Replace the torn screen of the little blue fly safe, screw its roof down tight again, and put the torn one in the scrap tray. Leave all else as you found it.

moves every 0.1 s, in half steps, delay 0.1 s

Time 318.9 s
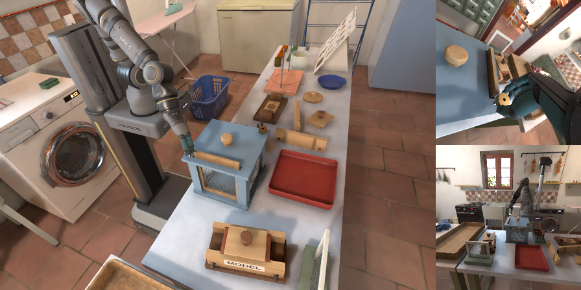C542 R465611372500600500536500407020t512522604i520555606m505554605e404529445

hold
Rt502511497i499492498m500496498
Rt502513496m500495498
Ri499491497
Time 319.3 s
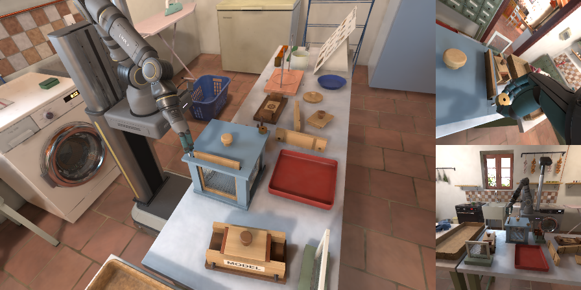C542 R465609372500600500536500407020t513522604i520555606m506553605e404528446

R507500507
R518500516
R532500530
R543502542
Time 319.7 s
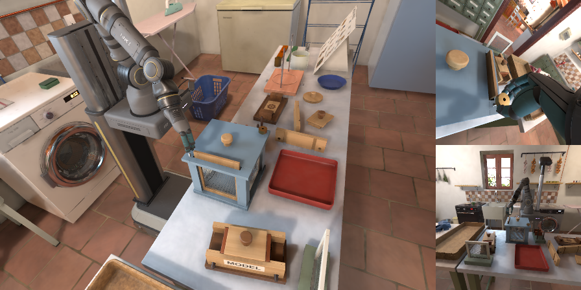C542 R467610373500600500536500407019t513522604i521555605m506553605e404528446

R546510547
R542524546
R531534534
R519538520
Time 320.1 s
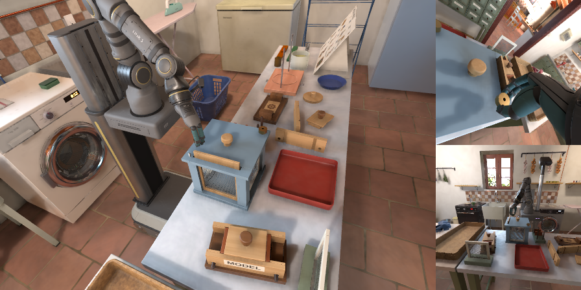C542 R473612380500600500536500407019t513522604i521555605m506553605e409527449

R508530509
hold
R500508500
hold
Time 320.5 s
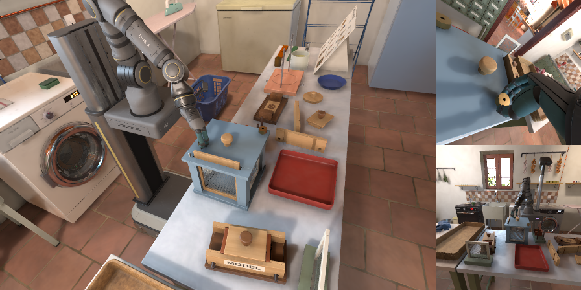C542 R475616382500600500536500407019t513522604i521555605m506553605e410528447

hold
R501500499
hold
Rt502510498i498494499m499497499
Rt501503500i499498500m500499500
Rt500499500i500501500m500501500
Rt500499500
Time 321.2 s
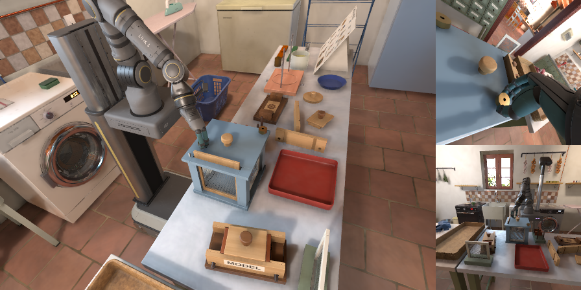C542 R475616382500600500536500407020t513521604i520555606m505553605e410528447

Rt500498500i501502500m500502500
Rt500498500i500502500m500503500
Rt500494500i500507500m500507500
Rt500493500i500509500m500510500
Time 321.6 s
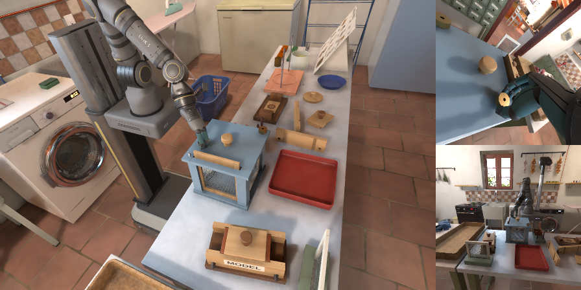C542 R475616382500600500536500407024t513519604i521557606m506555605e410528447

Rt500495500
Ri499504499
hold
Ri499500500
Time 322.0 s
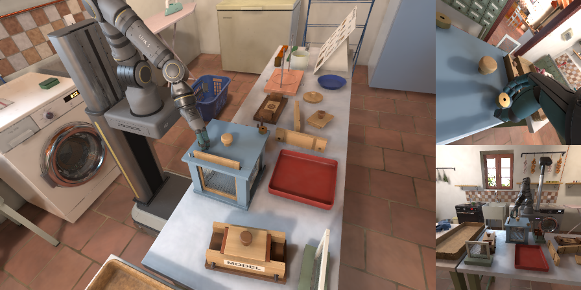C542 R475616382500600500536500407039t513513604i520565605m506565605e410528447

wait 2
R501484499t500497500i500502500m500503500
R503466500500502500500t500492500i500508500m500508500
R513446499500508500500t500489500i500511500m500511500
R528436500500516500500
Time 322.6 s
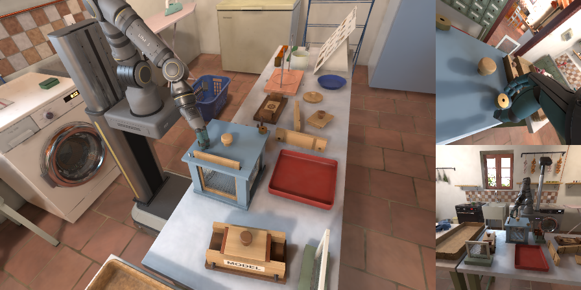C542 R475614382500600500536500407045t513511605i520568606m506568605e410528448

R552444502500528500500
R573458504501538499500
R590476507500544500500
R600488509500548500500
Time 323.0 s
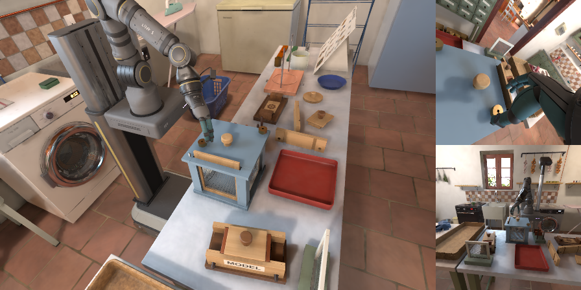C542 R481605383500600500525500403062t513502605i520576606m506576605e412528447

R604496513499550501500
R607498519499550501500
R607500524499550501500
R608500531500548500500e618574458
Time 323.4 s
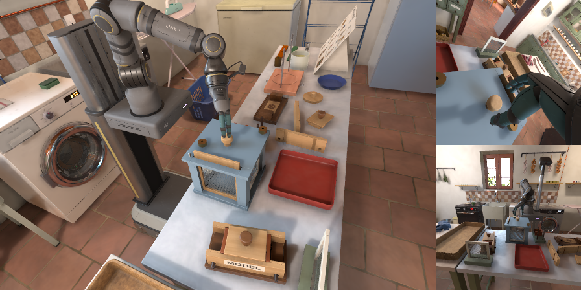C542 R496604384500600500499500400062t513502604i520576606m506576605e422535432

R607502536500548500500
R603502540500548500500
R589502537499542501500
R570502532499534501500
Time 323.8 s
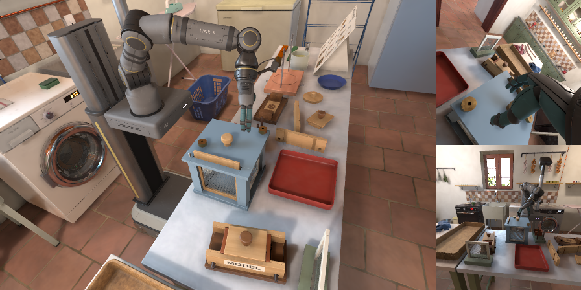C542 R513604389500600501473501404062t513502604i520576606m506576605e441547427

R543500522
R522500512499510499500
hold
hold
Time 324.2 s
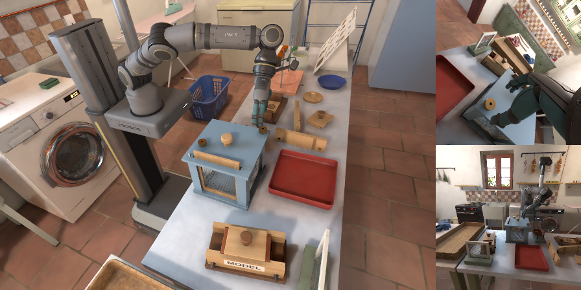C542 R522604393499600500459500409062t513502604i520576606m506576605e453556430

hold
R500514497500500500500t500502500i500499500m500498500
R500530497500502500500t500505500i500496500m500495500
R501550496t500505500
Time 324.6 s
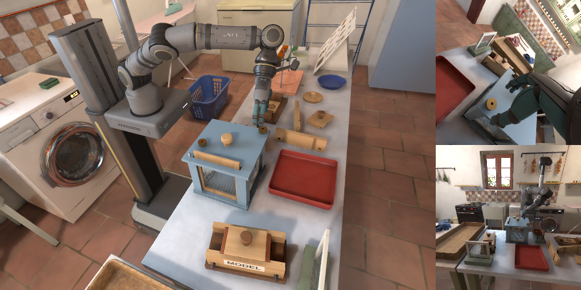C542 R523605393500600500458500409061t513502604i520576606m506576605e454556430

R501558496t500505500i500496500m500495500
R501556496500502500500t500505500i500496500m500495500
R500546497t500505500i500496500m500495500
R499528499t500504500i500496500m500495500
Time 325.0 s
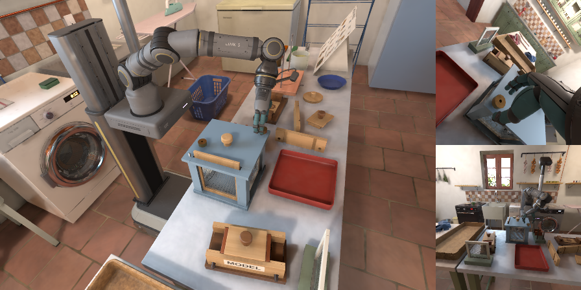C542 R523614393499600500457500410049t513508604i520571606m506569605e454558429

Rt500504500i500496500m500495500
Rt500504500i500496500m500495500
Rt500504500i500495500m500495500
Rt500504500i500495500m500495500
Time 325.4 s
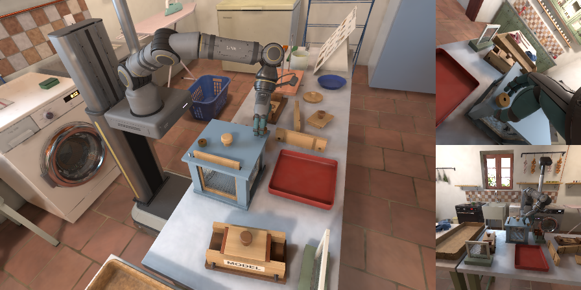C542 R523616393500600500457500410040t513513604i520566606m505563605e455559429

Rt500504500i500494500m500495500
Rt500504500i500494500m500495500
Rt500504500i500494500m500495500
Rt500504500i500494500m500495500
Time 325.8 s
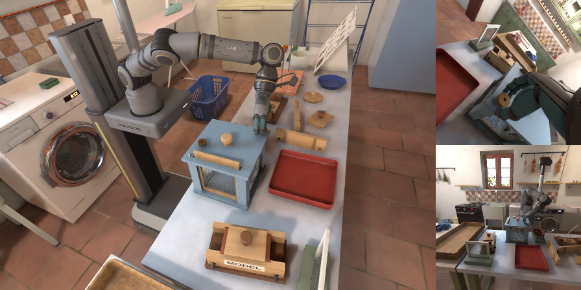C542 R523616393500600500457500410029t513517605i520559606m505558605e455559429

Rt500504500i500494500m500495500
Rt500505500i500498500m500495500
Rt500501500i500498500m500499500
Rt500506499i500495499m500498499
Rt501511497i499493498m500496498
R500500500500494500500
R501500499500464500500t501511498i499492498m499493498e469478483
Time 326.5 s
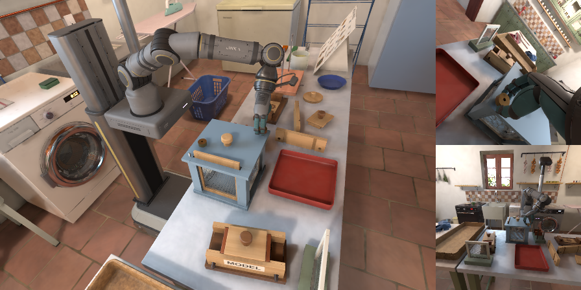C542 R523616392500600500457500410021t513521605i520555606m506554605e455559429

R501498499500428500500
R500498500501398499500t501511498i499491498
R500500500501384499500i499492498
R500500503501380501500i499493498m500495498e404450473
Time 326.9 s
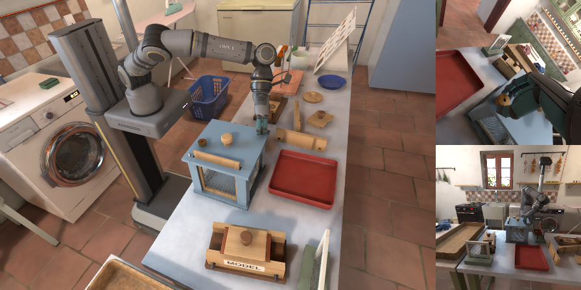C542 R523616392500600500484500401020t512521605i520554606m505553605e448554426

R500500503501380501500t502513497i499492498m500494498
R500500503500378500500t502512497
R500500503501384499500t502513496i498491497m500494497e419500456
R499498501500414497500t501515496i498490497m500493497
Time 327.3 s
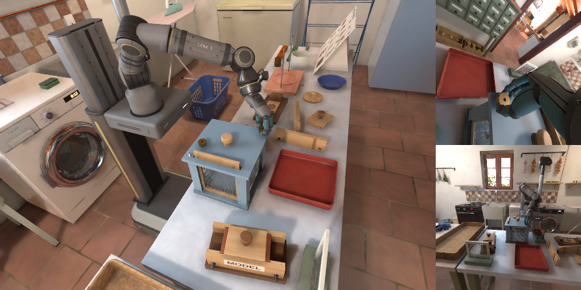C542 R523616392499600500546501411020t513522605i521555606m505553606e434547422

R500498500
Rt501515496
hold
Rt500510497i499492497m500495498
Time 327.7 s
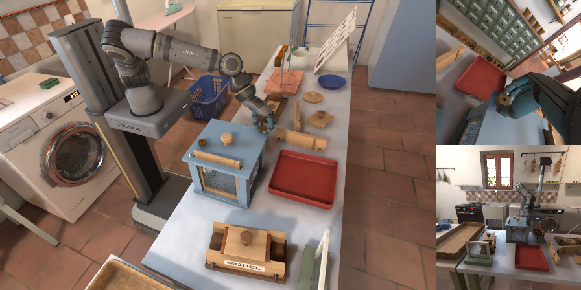C542 R523616392500600500576500435019t513522605i520555606m505553605e426548417

hold
Rt500505499i499496499m500498499
Rt500501500i500500501m499500500
Rt500499500i500501500m500501500
Rt500499500i500502500m500502500
Rt500498500i500502500m500502500
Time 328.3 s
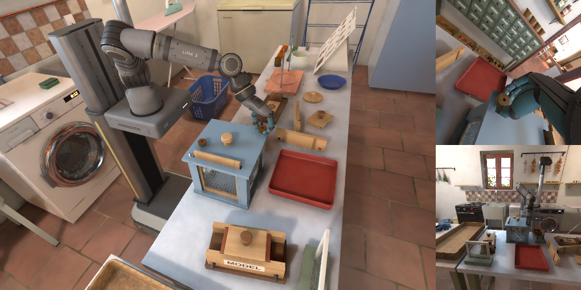C542 R523616392500600500576500435023t513520605i520556606m505554605e426548417

Rt500498500i500503500m500503500
Rt500493500i500508500m500509500
Rt500488500i500513499m501514500
Rt500490500m501513500
hold
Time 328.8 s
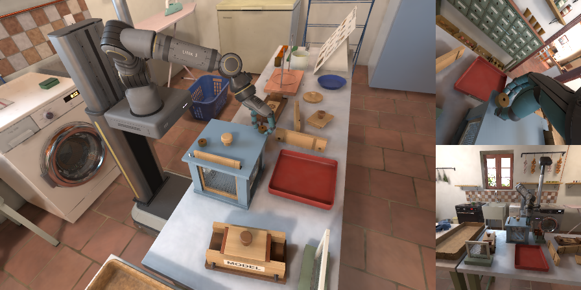C542 R523616392500600500576500435037t513514605i520564606m505562605e426548417

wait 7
R500500500
R500502500
hold
hold
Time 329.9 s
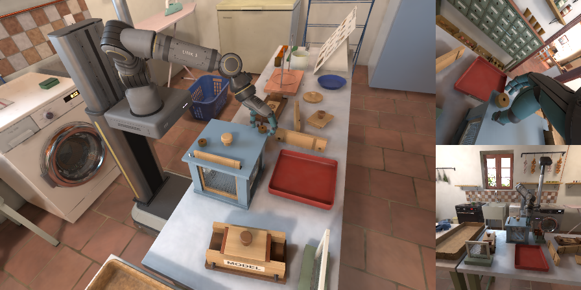C542 R523616392500600500576500435051t513508605i520571605m506570605e426548417

hold
hold
R499484501503500506500
R497470503510500513500
R494464506522500529500
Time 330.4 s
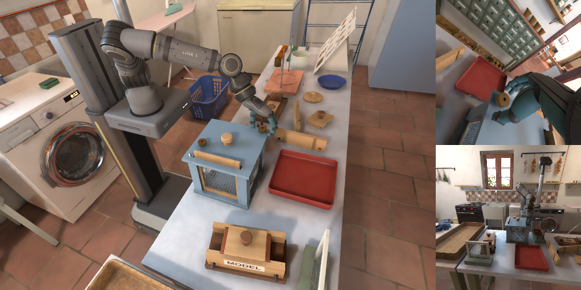C542 R523616392500600500576500435051t513508605i520571605m506570605e426548417

R489468508536500543500
R487474513546500553500
R486480514550498555500
R487488515543498547500
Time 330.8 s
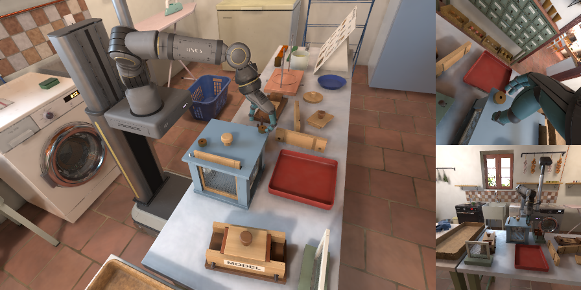C542 R521611394482597515573524436051t513508605i520571605m506570605e432552416

R489496511532498536500
R493508507519500523500
R496516501508494511500
R496516496503458506500e511526495
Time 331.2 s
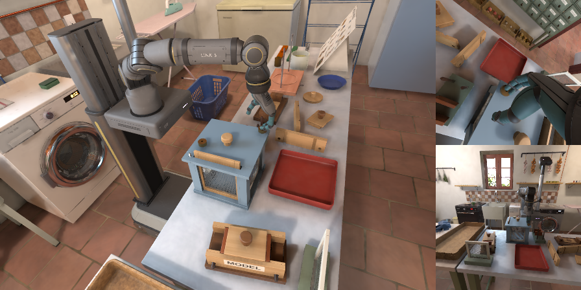C542 R518609396461586533565551444051t513508605i520571605m506570605e443560416

R493516490500414503500e507528490
R492514486500378503500m500501500e513534490
R492514483500360503500i500502501m500502500
R495514483500354503500
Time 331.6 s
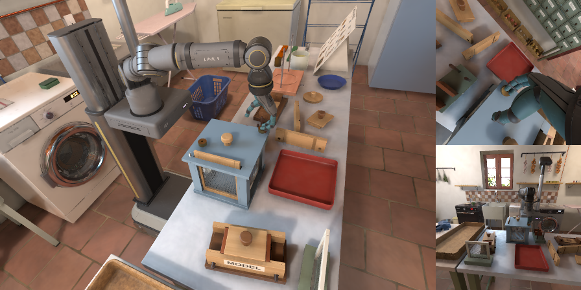C542 R518610395451585519579552469049t513508605i520569605m505569605e445564416

R496510482501358504500i500504501
R496498484501394504500m500503501
R496486490500446506500i501505501
R494486500499524504500i502505501m500503501
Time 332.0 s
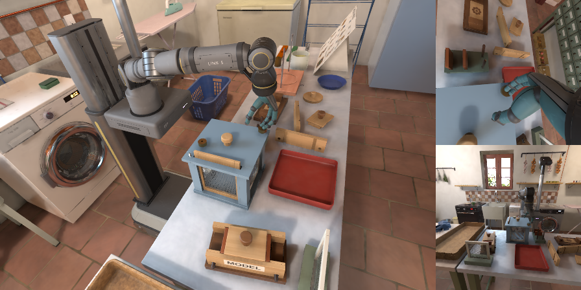C542 R518610391451585482580552530049t513507605i519568605m505570605e449567417

R496488510499590501500e483484494
R497492517499636501500i501500500m500499500
R500498520500656500500i500498500
R505498520500662500500
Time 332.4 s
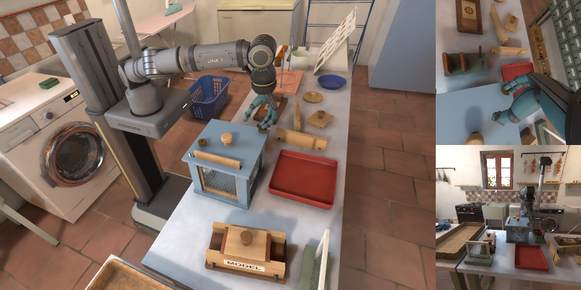C542 R517608392447585496584553507053t513507605i521573606m505572606e448566417

R510500519499666499500e479470501
R512500516499666499500
R517500512499668499500
R518500507500666500500
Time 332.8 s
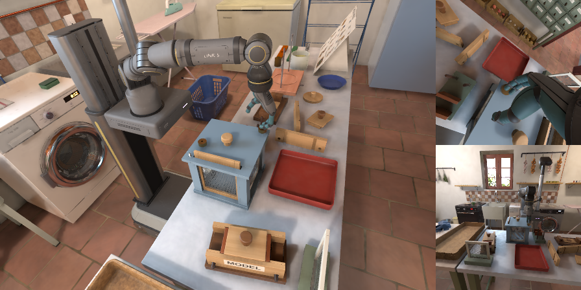C542 R519608397462585538559553440051t513507605i520571606m505571606e444561417

R521500505500666500500e512488519
R521498499500666500500e518494519
R521498493500666500500e524502519
R519498490499666499500e529504519
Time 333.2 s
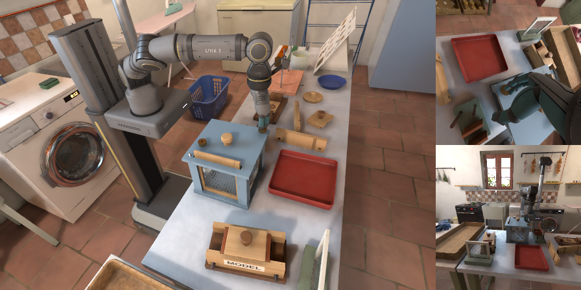C542 R523608399505585553490553416051t513507605i520571606m505571606e446559420

R517500486497668500500e532512522
R512500483499668501500
R510502482499658501500
R504514485500616500500
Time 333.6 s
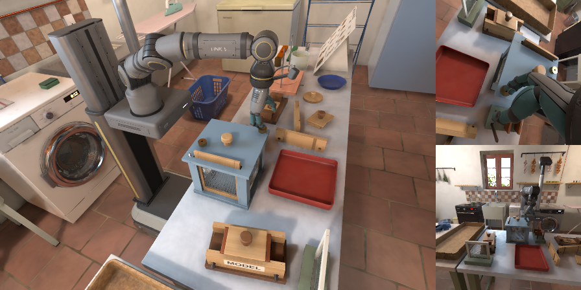C542 R527608396545585529428553455051t513507605i520571606m505571606e450560423

R503524492500560500500
R497524503500478500500
R496518510500410500500
R496516515500362500500i500503500e468486478
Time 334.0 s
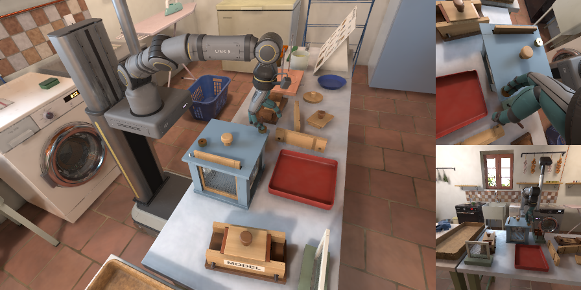C542 R528609393552585506415553491049t513507605i520568606m505570605e453562424

R493512518501342499500i500505500e465488473
R490512518503334500500i500507500m500504500
R486512517503332500500i500508500m501506500
R483512514501330501500i499509500
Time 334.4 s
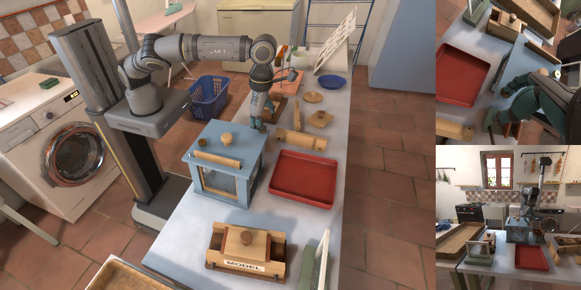C542 R526610396535585539444552436046t513507605i520566605m505567605e448559421

R479512510501330501500i499510500m500506501e475508474
R477512502503330503500m500506501e481516474
R476512495503330503500i498509500e488524473
R478514491504330504500i498509500m500505501e496528479
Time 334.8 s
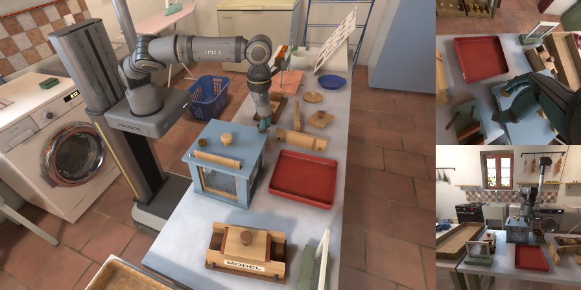C542 R522609398491586551515552416049t513507605i521569605m506570605e445559418

R479514487503330503500e500532480
R482514481503332503500
R486514477501332504500
R492514474501332504500i498508501
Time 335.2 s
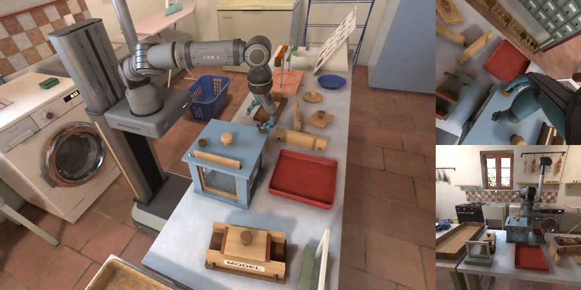C542 R518609396455586524575551459051t513508605i520570605m505571605e444563416

R496512476500340506500
R497500480500380506500
R497490486500436506500i499508500
R496490496500518506500
